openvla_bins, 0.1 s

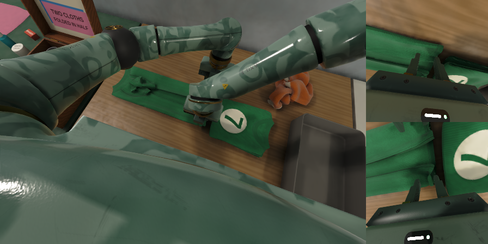R 68 -23 548, 7 17 98, 94 31 -13, 34. L 108 -130 590, -8 54 84, 94 32 -11, 35. Base. Head 20 69. Camera 554, 0 -36 -93

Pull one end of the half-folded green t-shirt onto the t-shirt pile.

128 128 128 128 128 128 80 128 128 128 128 128 128 82 128 128 128 128 128
